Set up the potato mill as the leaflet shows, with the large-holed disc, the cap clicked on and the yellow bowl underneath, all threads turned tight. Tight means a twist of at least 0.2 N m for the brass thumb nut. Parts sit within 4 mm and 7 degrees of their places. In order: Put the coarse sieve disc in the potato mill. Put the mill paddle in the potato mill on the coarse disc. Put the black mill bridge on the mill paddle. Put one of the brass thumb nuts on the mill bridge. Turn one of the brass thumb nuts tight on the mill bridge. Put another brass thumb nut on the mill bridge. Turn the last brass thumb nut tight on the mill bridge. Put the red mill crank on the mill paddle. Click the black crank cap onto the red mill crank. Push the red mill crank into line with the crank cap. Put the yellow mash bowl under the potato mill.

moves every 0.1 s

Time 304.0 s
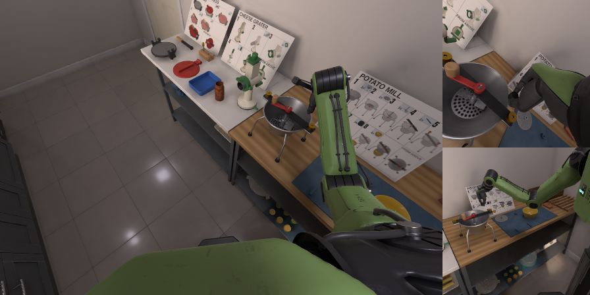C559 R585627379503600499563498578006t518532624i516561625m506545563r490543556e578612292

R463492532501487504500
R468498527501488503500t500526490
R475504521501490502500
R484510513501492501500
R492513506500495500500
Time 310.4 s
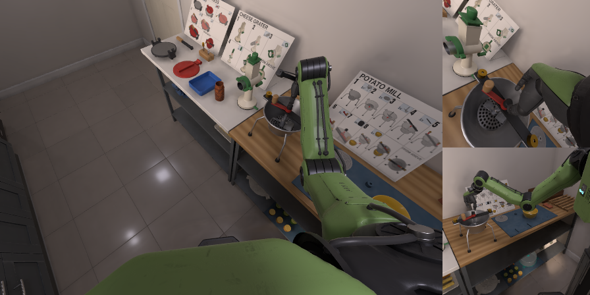C559 R571628391500600500547500588024t516519624i515574626m506543574r490540566e565610302

hold
R500499500i500498500
R499498504502498499500t499505500i500494500
R497497510504496499500
R495496516506495498500i500494500
R495495519507494498500t500504500i500494500
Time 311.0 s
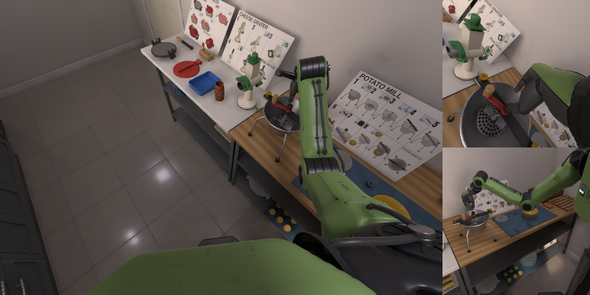C559 R570626395501600505543495590017t515524624i515569626m506543574r490540566e564610303

R495495521509492497500t500504500i500494500
R494496521511492496500t500504500i500494500
R495499517511492496500t500504500i500493500
R496501512511493496500t500504500i501493500
R497503508510494496500t500504500i501493500
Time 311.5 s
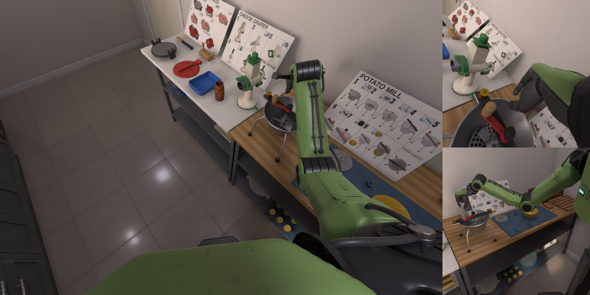C559 R568625405506597523529476593007t515529624i516559626m506543574r490540566e563611302

R498504504508495496500t500504500i501493500
R498505501506496497500t500504500i501494499
R499504500505498498500t500505500
Rt500505500
R500500500501500500500t500505500
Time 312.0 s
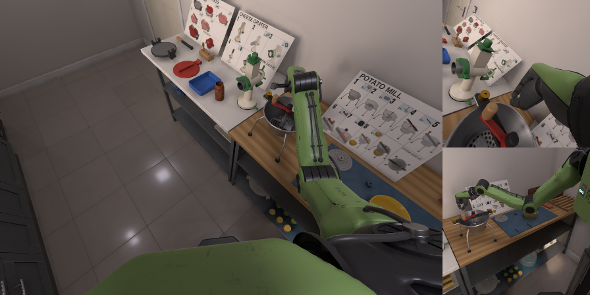C559 R567627406508594533522466591000t515536624i517551625m506543574r490540566e564614298

Rt500505500
Rt500505500
R500501500
R500505500t501508497i501492497r500500499
R500511500500499500500t501510496i502490496m500500497r500500497
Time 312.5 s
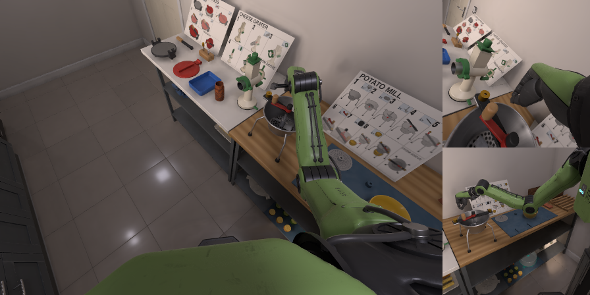C559 R568627407508594533522466591000t515540625i517552625m506543574r490540566e564614298

R499515500t501504498i501495498
R498516500500499500500t500504499m500500497r500500497
R495513498500498500500t500503499i500496499m500500497r500500497
R490510497500497500500r500501498
R486505494500497500500m500501498
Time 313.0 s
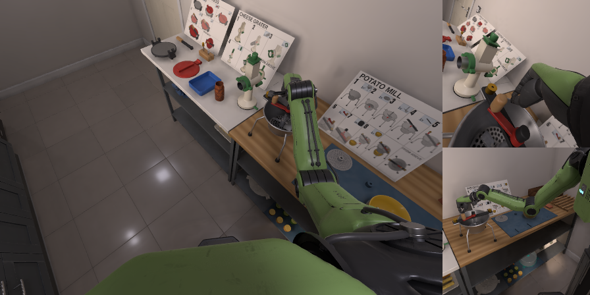C559 R565634406507594534520466592000t515540624i517551625m506543569r490540561e562616296

R483502491500497500500i501496499
R483500488500497500500
R483500486500497500500
R485500484500497500500
R487500482500497500500
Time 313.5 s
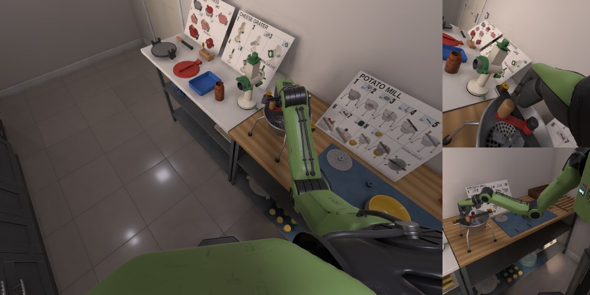C559 R557635400505594534514465593000t515539624i517551626m506544568r490541561e560620291

R490500481
R493500480
R495500480
R498501479
R500500479
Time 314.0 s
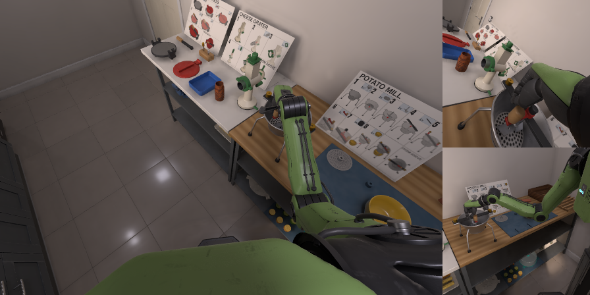C559 R554635390505594534513465593000t515539624i517551626m506544568r490541561e561625282

R503500479
R506500480500501500500
R509500481500502500500
R511500483500503500500i500497499
R513500484500503500500
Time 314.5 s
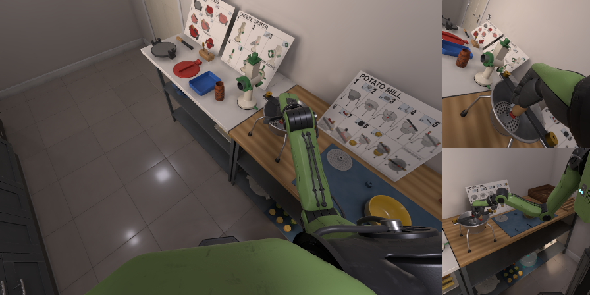C559 R558635379506594534515465592000t515539624i517551625m506544568r490541561e567627273

R515500486500504500500
R517501488499504500500i501497499
R518501490499505500500t501503498
R519500493500505500500
R520499496500505500500
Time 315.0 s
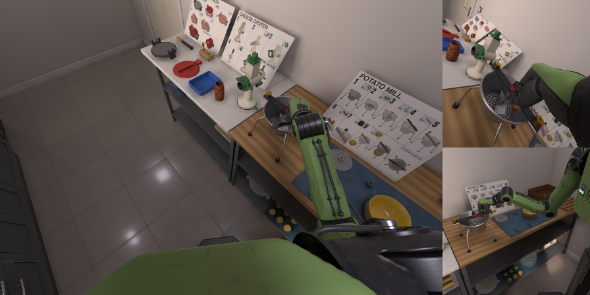C559 R566635373508594533522466591000t515539624i517551625m506544568r490541561e576625268

R521500498500505500500
R521500500500505500500
R519500502500505500500t500504499
R515499503500504500500
R511499503
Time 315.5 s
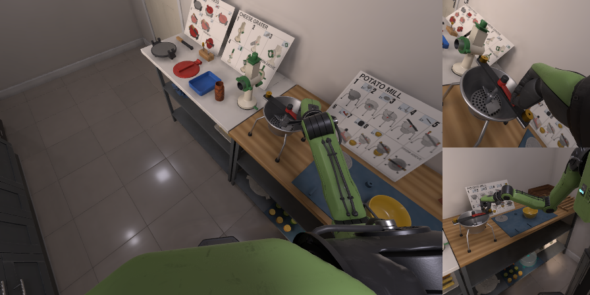C559 R576635373511594533531466589000t515539624i518550625m506544568r490541561e582622268

R506499502500501500500
hold
hold
hold
R497494499
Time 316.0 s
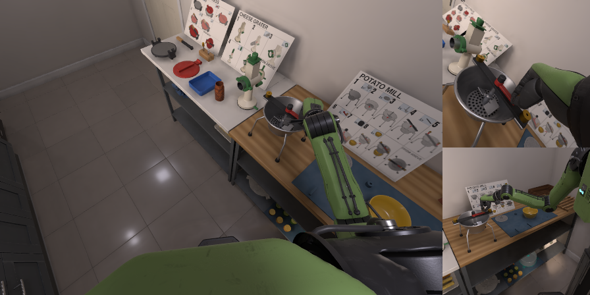C559 R578635374512594533532465588000t515539624i518550625m506544568r490541561e583621268

R494487498500500500500
R495479497500501499500
R501476494500503499500
R513481483503503498500i500498499
R523489471507501497500
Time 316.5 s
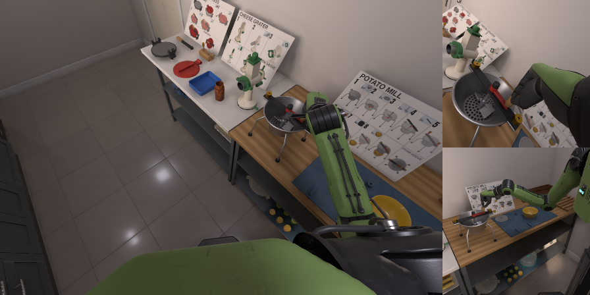C559 R579626370514593534534463587000t515539624i517551625m506544568r490541561e588619268

R526497467509496497500
R523499472509490499500
R518502479505486501500
R512505486500483503500
R509512489495485503500
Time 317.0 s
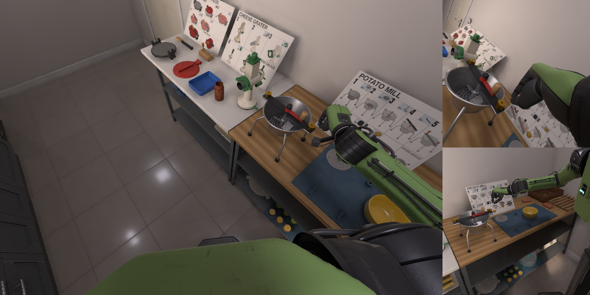C559 R589625359508588546518453587000t515539624i517551625m506544568r490541561e619587251

R509518489492488502500
R507521491494491501500
R505520495498492501500
R502514497500494501500
R501506499
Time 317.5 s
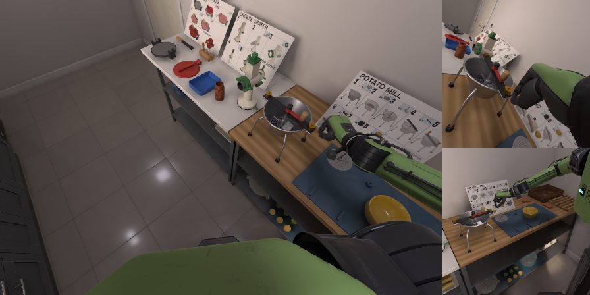C559 R592634355499592540505460592000t515539624i517551625m506544568r490541561e624575251

hold
hold
hold
B500500495
B500500483
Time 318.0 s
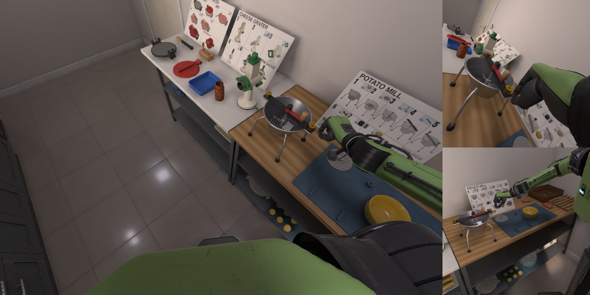C559 R592635355498592540503460592000t515539624i517551625m506544568r490541561e624575251

B500500467
B500500452
B500500441
R501500499500501500500 B500500432
R501500499 B500500426
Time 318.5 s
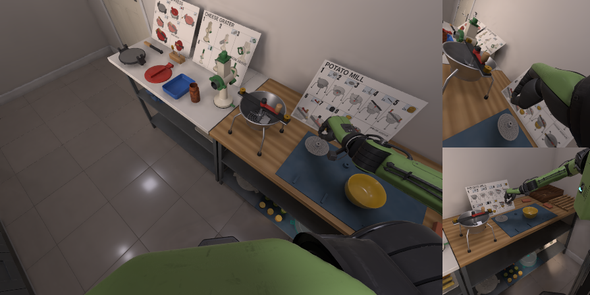C559 R592635355498592540503460592000t515539624i517551625m506544568r490541561e624575247

B500500424
B500500425
B500500430
B500500439
B500500451
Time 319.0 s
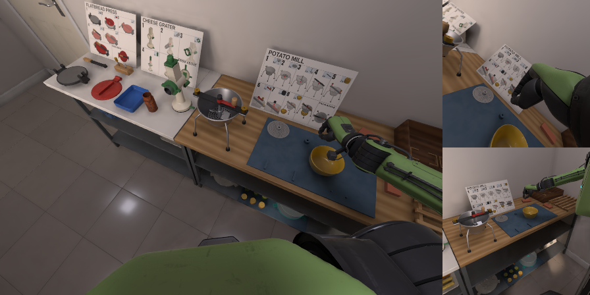C559 R592635355498592540504460592000t515539624i517551625m506544568r490541561e624575249

B500500464
B500500479
R498499501
R498499501500499499500
hold
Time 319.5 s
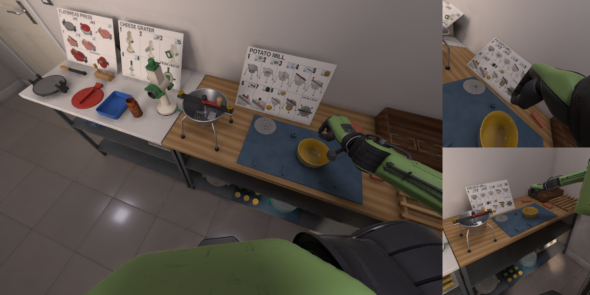C559 R592635355498592540503460592000t515539624i517551625m506544568r490541561e624575251

R500500500500500500500i500497499
hold
hold
Rt500503500i501499500
Rt500492502i500512503m500499510
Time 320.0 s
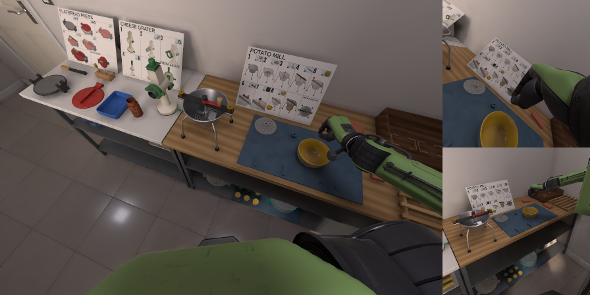C559 R592635355498592540504460592000t515539624i517551625m506544568r490541561e624575251

Rt500477503i500531503m499504531r500500501
Rt500460502i505547500m499537553r500499503
Rt500457498i506542496m499561545r500499505
Rt500469495i506525495m499552523
Ri503510497m503530503
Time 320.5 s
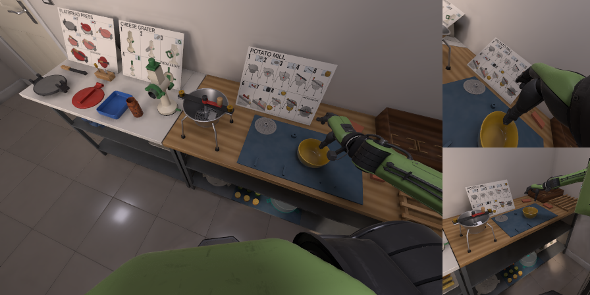C559 R592635355498592540504460592082t515497626i522600626m504587625r490540565e624575251

Rt500495498m502511499
Ri501504499
hold
R501501501500499500500t500511502i500493501m500493500
R507506503501497501500t500518502i500488501m500487500
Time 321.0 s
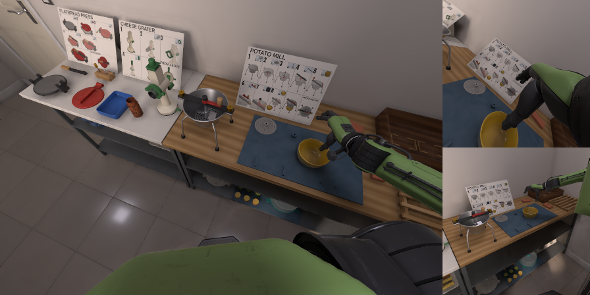C559 R592635355498592540503460592096t515490623i524604625m507604625r490540566e624575251

R513511505503495501500t500517501i500486500m500488500
R517515506504493502500t500512500i500489500m500488500
R518517505506490503500t500512500i500488500m500488500
R520519502508489503500t500514500i500487500m500488500
R521520498510488503500t500506500i500489500m500488500
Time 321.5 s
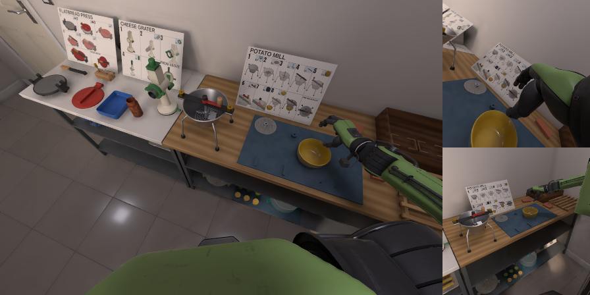C559 R600642357488588547492452588053t515514625i524582625m506584625r490540566e621582248

R521523492512488503500t500503500i500495500m500490500
R519524485514489503500t500502500i500495500m500495500
R515524479515490503500m500497500
R511523475515491503500t500499500i500499500m500499500
R507521474515493502500t501504499i500498499m500496499r500500499
